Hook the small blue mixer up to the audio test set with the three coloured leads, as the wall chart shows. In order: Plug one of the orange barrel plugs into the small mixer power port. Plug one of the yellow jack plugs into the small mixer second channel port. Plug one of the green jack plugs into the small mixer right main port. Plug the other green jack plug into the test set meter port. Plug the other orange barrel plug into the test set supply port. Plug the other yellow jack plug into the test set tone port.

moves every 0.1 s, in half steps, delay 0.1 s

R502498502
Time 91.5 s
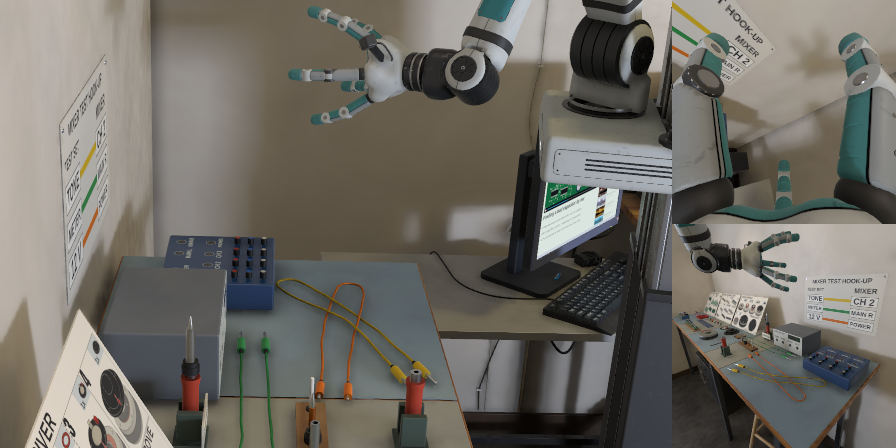C522 R501597684413507549549498587158t500410647i585472647m553573647r447573647l415472647e600511696

R504500503499496496500t500504500i496501500m498497500r502497500l504501500
R508504503494492489500t500507500i493502500m496494500r504494500l507502500
R514510504491486480500t500510500i491503500m494492500r506492500l509503500
R519518505488480474500t500510500i490503500m494492500r506492500l510503500
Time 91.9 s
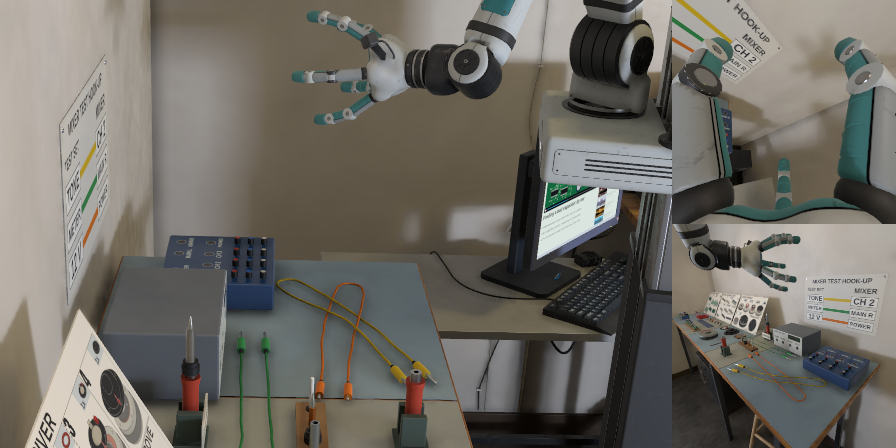C522 R502599684411516543543498590149t500417647i579474647m549567647r451567647l421474647e605509701

R523526506485476467500t500509500i490503500m494491500r506491500l510503500
R527534506482472461500t500506500i490504500m494491500r506491500l510504500
R534540505482468459500t500505500i490504500m494491500r506491500l510504500
R536546506482468459500t500505500i490504500m493491500r507491500l510504500
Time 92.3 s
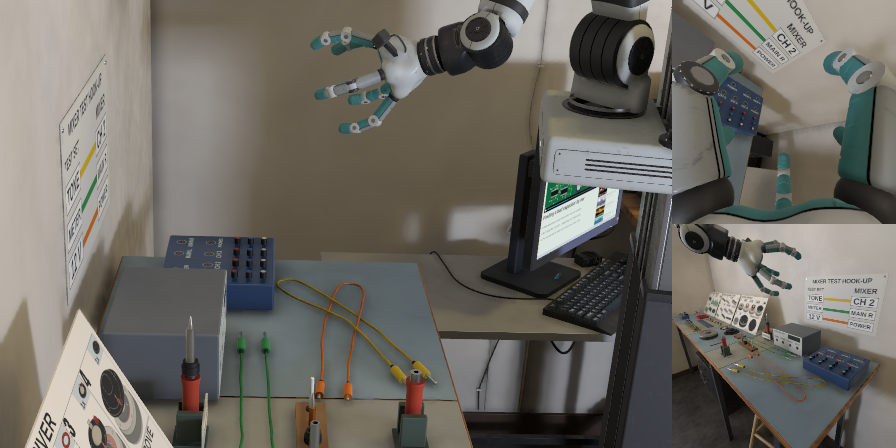C522 R508607684413545521523500597126t500427647i567479647m541556647r459556647l433479647e618505714

R538550506480468458500t500507500i490503500m493491500r507491500l510503500
R538554504478468458500t500508500i489503500m493491500r507491500l511503500
R532550503480472460500t500508500i489503500m493491500r507491500l511503500
R518528501488484476500t500508500i489503500m493491500r507491500l511503500
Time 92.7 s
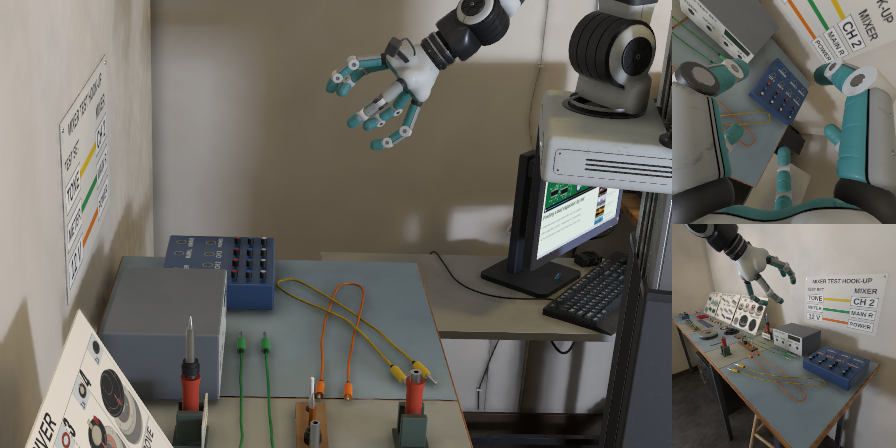C522 R517619684429570494502510599102t500436647i554482647m533546647r467546647l446482647e626504721

R504508499493494493500t500509500i489504500m493491500r507491500l511504500
R502502500t500509500i489504500m493490500r507490500l511504500
R501500504500500500500t500509500i489504500m493490500r507490500l511504500
R501498504t500509500i489504500m493490500r507490500l512504500
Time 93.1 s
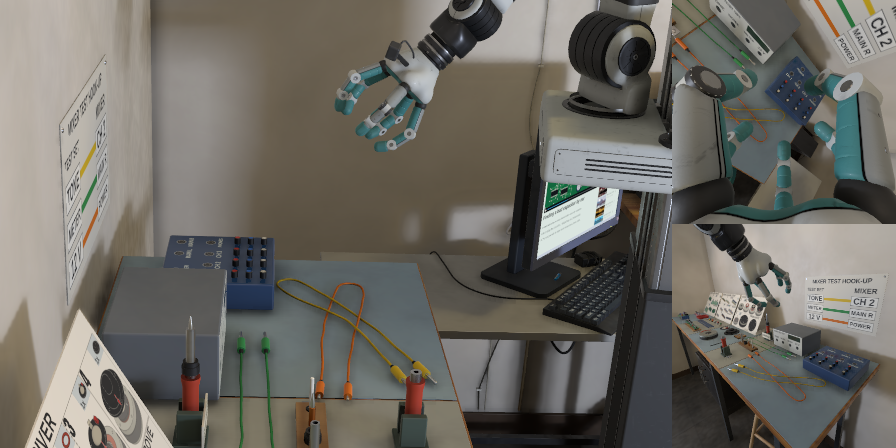C522 R517621683432572490499513599077t500446647i542487647m525535647r475535647l458487647e626504721

Rt500510500i488504500m493490500r507490500l512504500
Rt500511500i488504500m493490500r507490500l512504500
Rt500512499i492502499m496495499r504495499l506502499
Rt500512499i494502499m496495499r504495499l506502499
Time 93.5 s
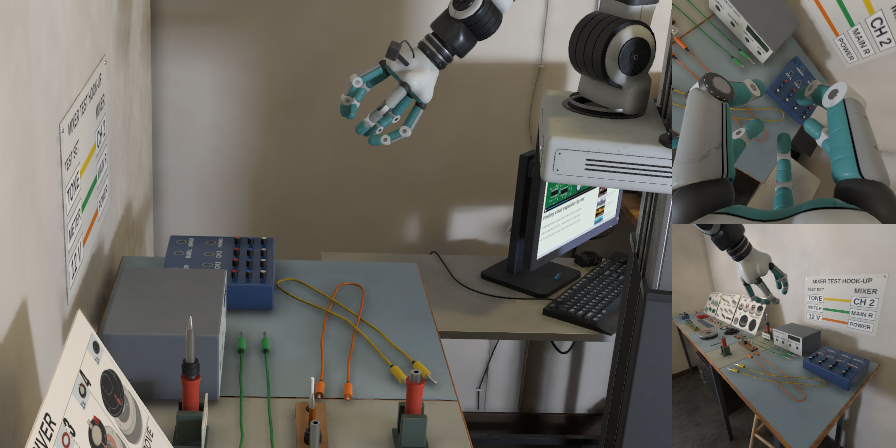C522 R517620683432572490499513599051t500459647i529491647m518524647r482524647l471491647e626504721

R502498502t500511500i496501500l504501500
Rt500511500i497501500m498497500r502497500
R501498504t500506498i489504496m493491496r507491496l511504496
Rt500501500i499500500m500499500r500499500l501500500
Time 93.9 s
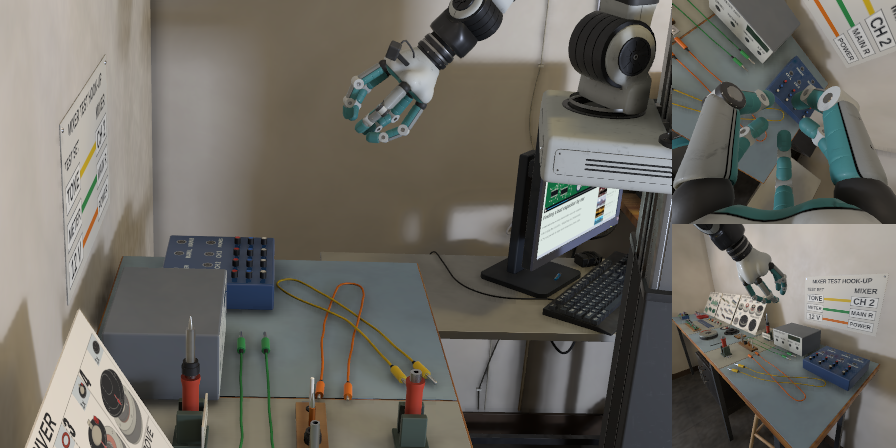C522 R517620684432572490499513599036t500472646i524492646m514520646r486520646l476492646e626504721

Rt500501500
R500502498498500498500t500507498i492502497m496494497r504494497l508502497
R498512488495498493500t500500501i502499500m501502501r499502501l498499500
R494526475490496488500t500501500i499500499m499499500r501499500l501501499
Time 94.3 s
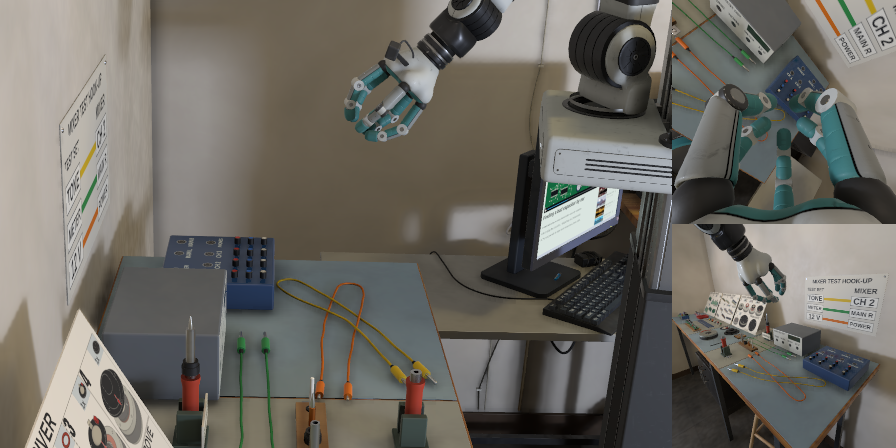C522 R517622682433574488499515599027t500476645i519494644m512516644r488516644l481494645e625504720

R488542462487494482500t500498501i506498502m503505502r497505502l494498502
R482554449485492479500
R480566436484490475500
R479574428482488473500
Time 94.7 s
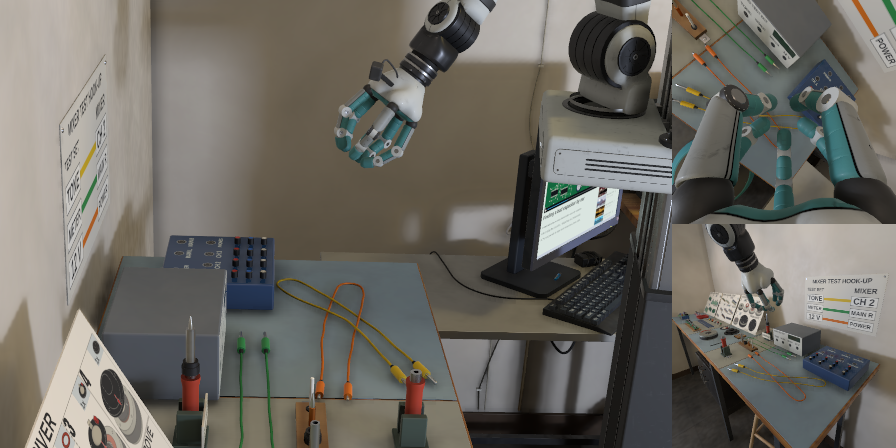C522 R514634670447581477497526597035t500474646i524492646m515521646r485521646l476492646e608506713

R479576428480490473500
R479576428480490475500
R481576428481490477500
R481576428481490477500
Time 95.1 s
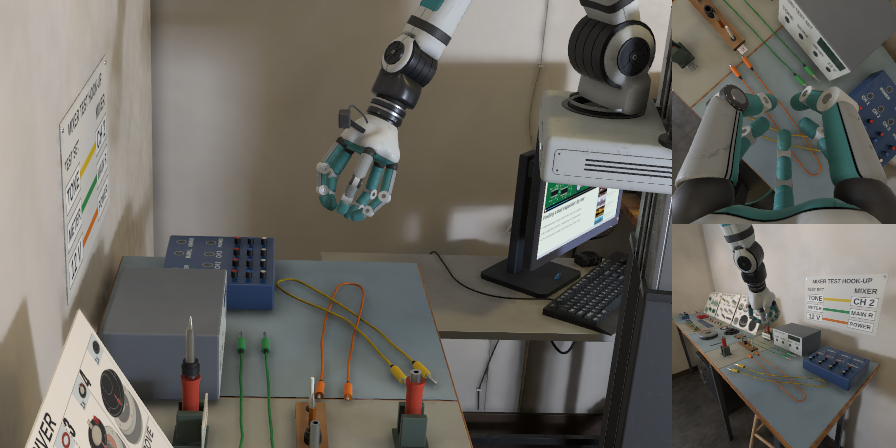C522 R509654651468586460497541591036t500474646i524492646m515521646r485521646l475492646e585516702

R481578428479492479500
R479580428479492480500
R481580430479492480500
R482580434479494480500
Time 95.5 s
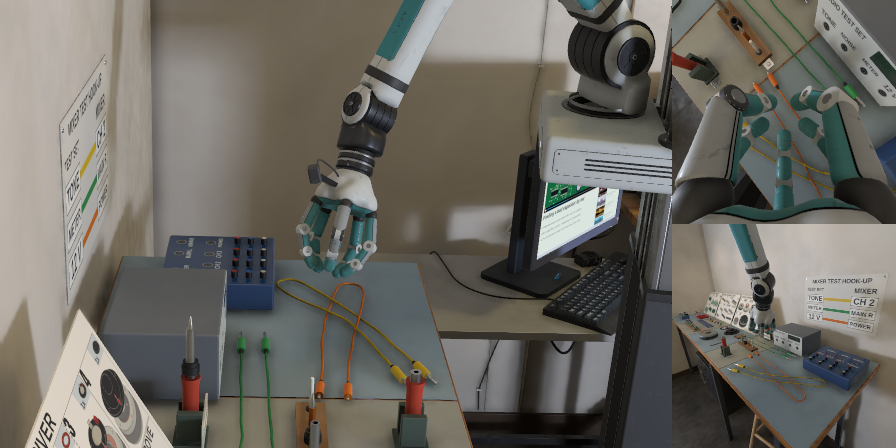C522 R505670636483583448499553585036t500474646i524492646m515521646r485521646l475492646e566533693

R483574443478494484500
R487564451480496487500
R491552464485496490500
R494542475487498492500
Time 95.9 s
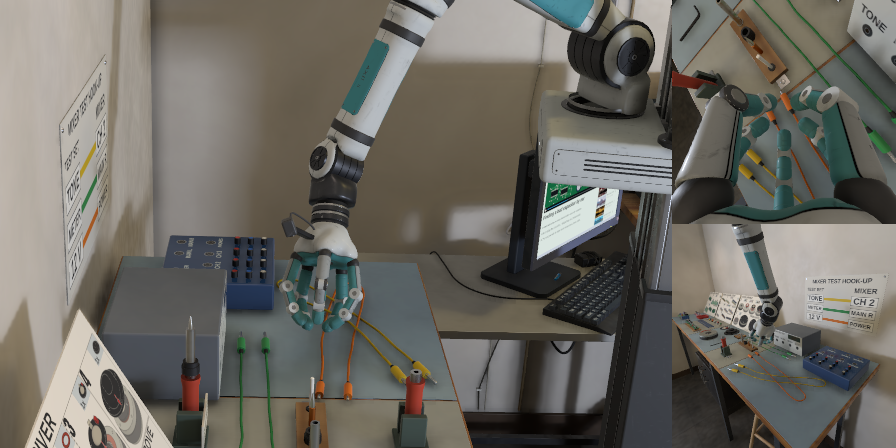C522 R502687624495576436503565576036t500474646i524492646m515521646r485521646l475492646e554550688

R496528487491500495500
R499518496
R502508498498500500500
R504500501
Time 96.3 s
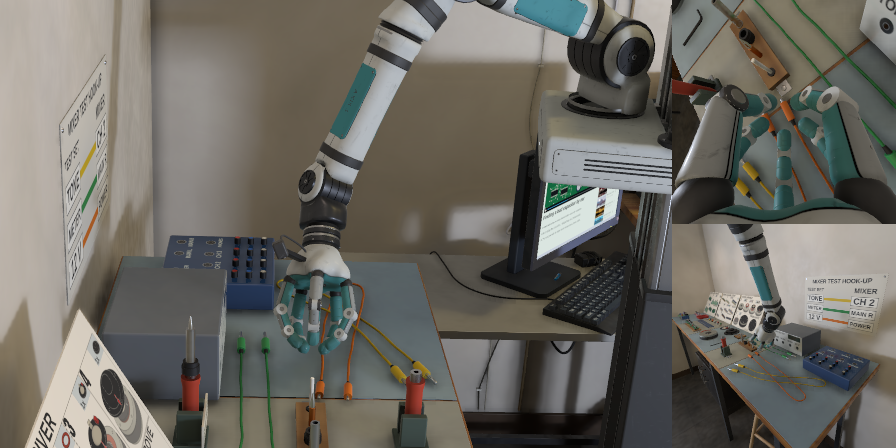C522 R501691622497574433504567574036t500474646i524492646m515521646r485521646l475492646e551557687

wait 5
R502496500
hold
hold
hold
R504504499
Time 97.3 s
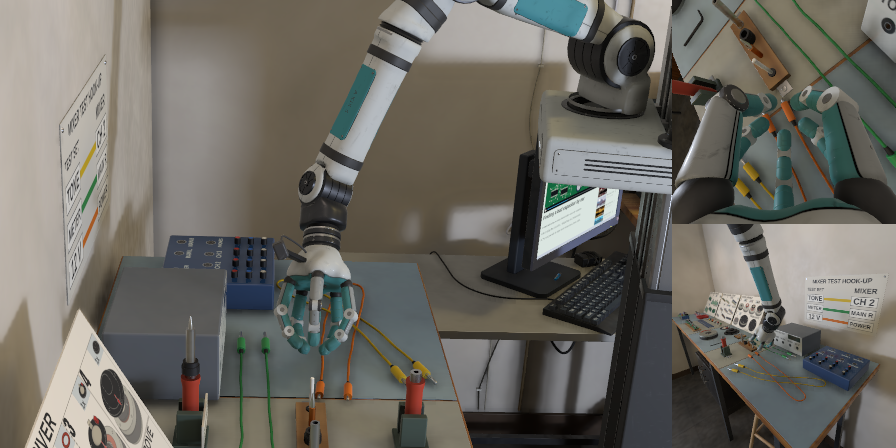C522 R501690622497574433504567574036t500474646i524492646m515521646r485521646l475492646e552556687

R507512497502500500500
R511522494
R514526490504500501500
R512528490
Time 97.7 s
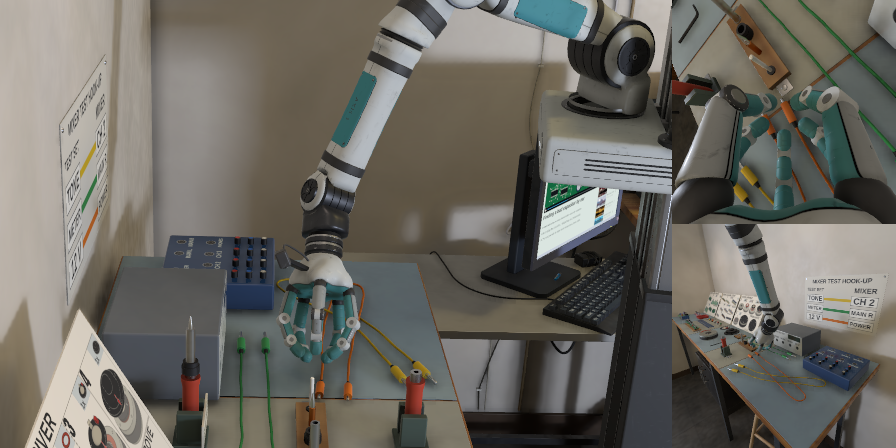C522 R503695621497576435504566575036t500474646i524492646m515521646r485521646l475492646e551559684

R509528491502500500500
R509526495
R506518499
R504514501
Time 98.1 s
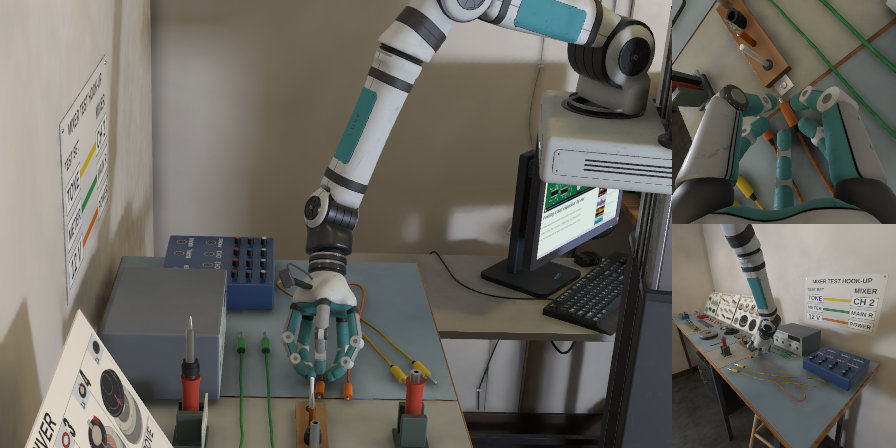C522 R504701619497576435504565576036t500474646i524492646m515521646r485521646l475492646e550564682

R502508502t500501500i499501500m500499500r500499500l501501500
R502504502t500501500
R503502505t500504499i494502498m497495498r503495498l506502498
R503500507t500502500i498501500m499498500r501498500l502501500
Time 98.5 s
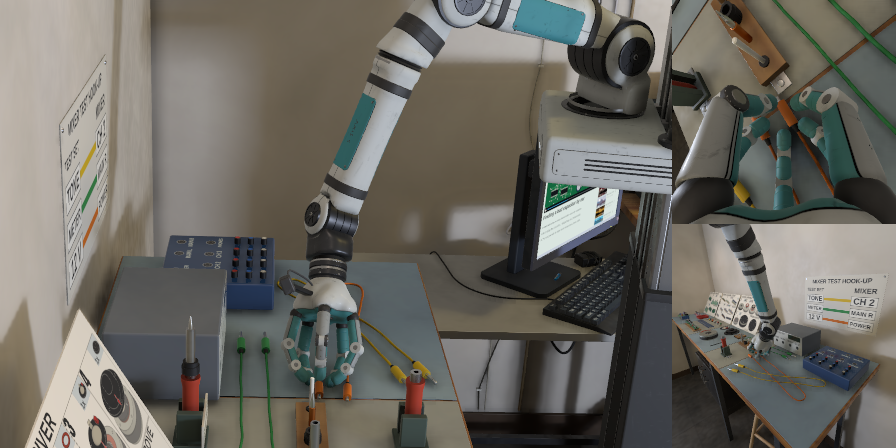C522 R504703619497576435504565576031t500476646i522493646m514519645r486519646l478493646e550565682

R503500507t500503501i496501501m498497501r502497501l504501501
R503502505t500503501l503501501
Rt500504500i496501500m498497500r502497500l504501500
R501502504t500503500i498501500l502501500
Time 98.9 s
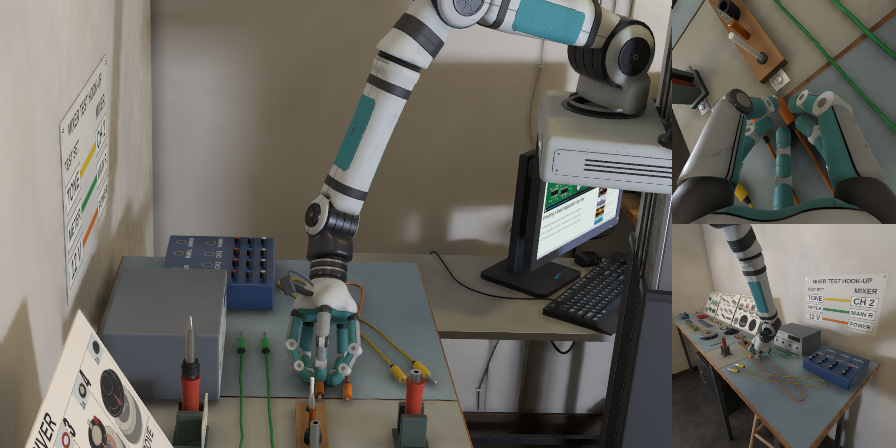C522 R504703620497576435504565576025t500480647i519494647m513516647r487516647l481494647e550566683

R501502504t500503499i494502498m496496498r504496498l505502498
R503502505t500505498i492503496m495495497r505495497l508502496
R503502505498500500500t500504498i494502497m496496498r504496498l506502497
Ri495501498m497497498r503496498l505501498
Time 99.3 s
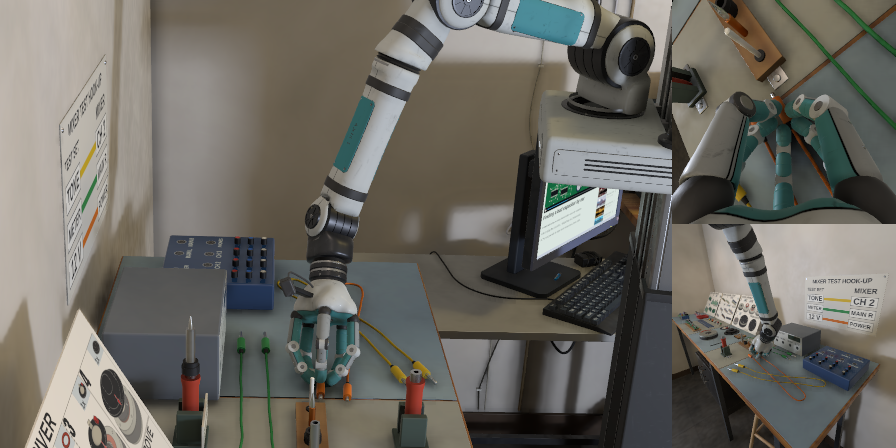C522 R504704621497576435504565576015t500484645i512496644m510512644r490512644l487496644e549566683

R502500502498500502500i499500500m498499499r502499499l501500500
R502500500496500501500t500501500i498501500m497498499r503498499l502501500
Ri498501499m497498499l502501499
Rt500502500r503498499
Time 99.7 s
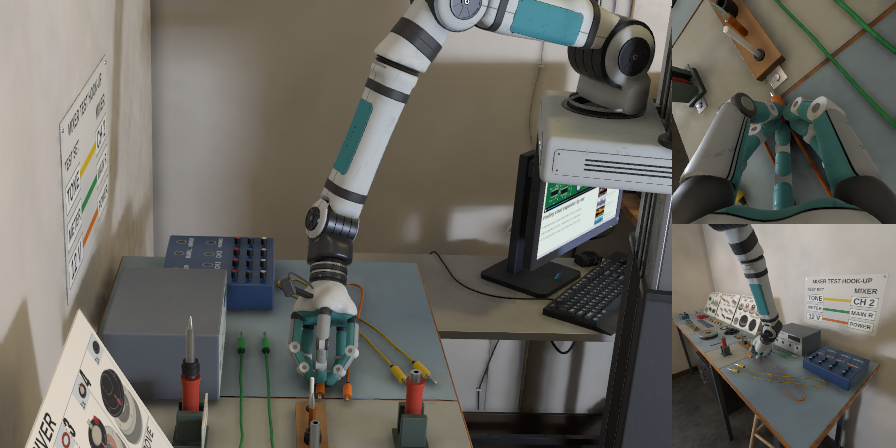C522 R504705621496575433504567574012t500485645i511496644m509510644r491510644l489496644e549567683

Ri498501499m497498499l502501499
Rt500502499l502501499
Ri498501499m496498498r504498498
R502496502l502501499
R502490502i498501499
R502482502
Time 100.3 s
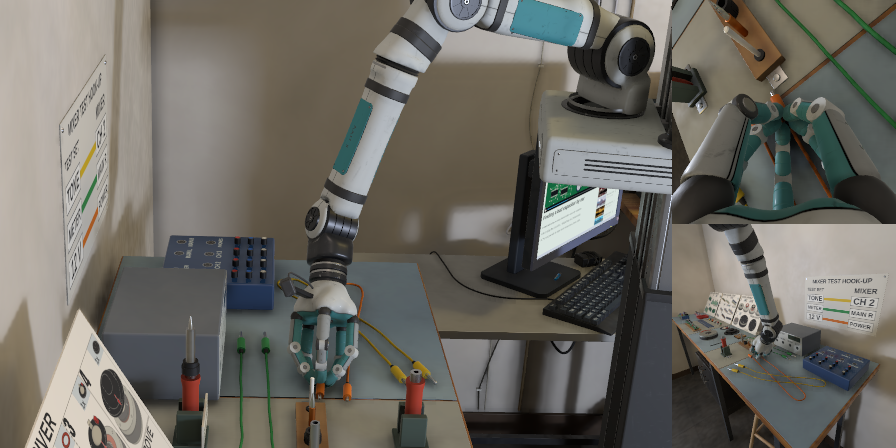C522 R504704621496575433504567574011t500486644i510496644m509510644r491510644l490496643e549567683

R502468500
R504458501
R504450501
R504450503
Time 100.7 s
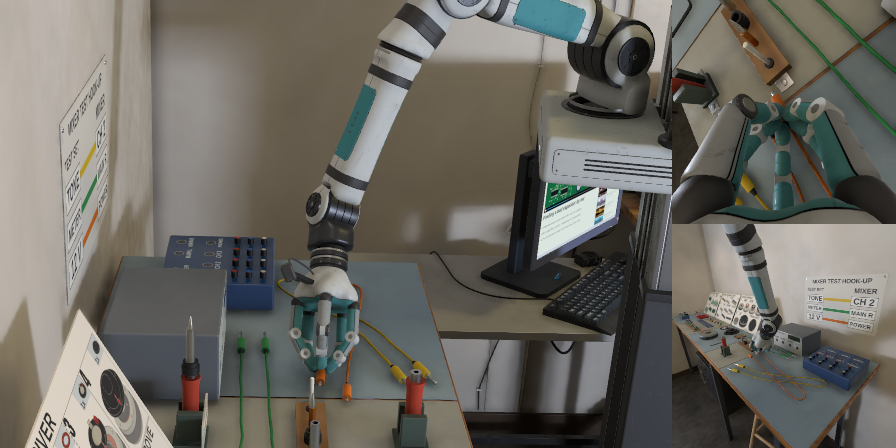C522 R504696621496575433504567574011t500486644i510496644m509510644r491510644l490496643e551560684

R502458500
R502470500
hold
R502494502
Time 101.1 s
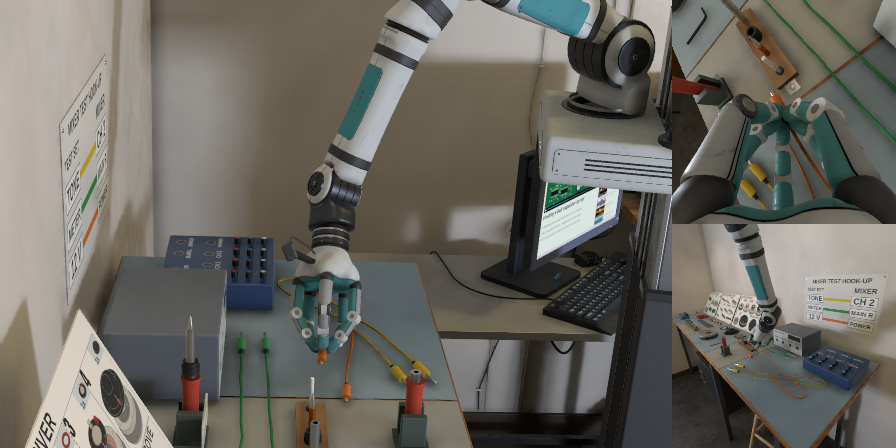C522 R504690621496575433504567574011t500486644i510496644m509510644r491510644l490496643e553555685

hold
hold
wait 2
R512494504499504494500
R517490507500510488500
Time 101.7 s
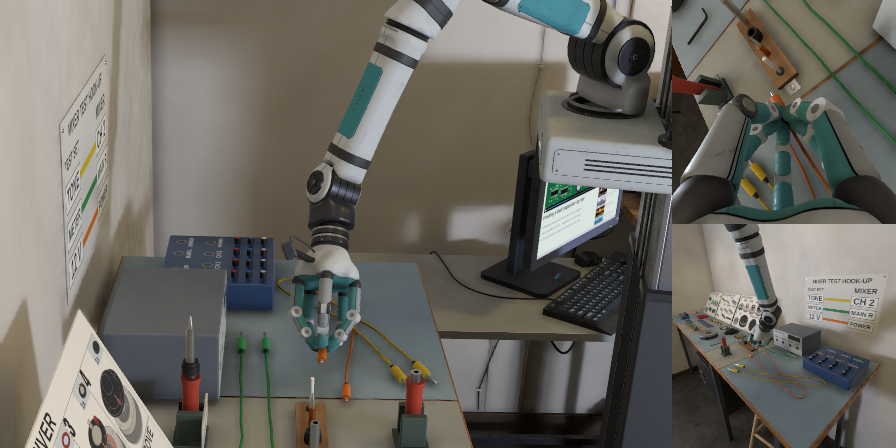C522 R504689621497574433505567574011t500486644i510496644m509510644r491510644l490496643e553554686

R514488512499516482500
R510488516498522475500
R507490521499528469500
R502488525499532467500
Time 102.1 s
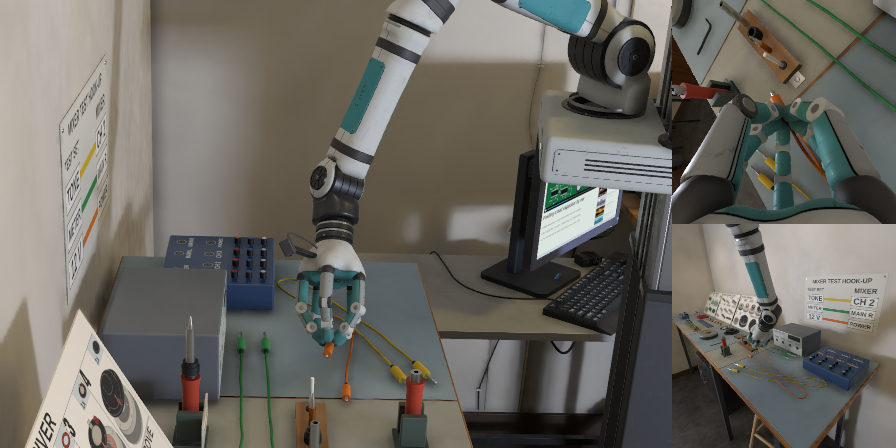C522 R507687623499574433526565571011t500486644i510496644m509510644r491510644l490496643e554552688

R498486526499536467500
R496486528497536465500
R491488529497534465500
R489488531499534467500
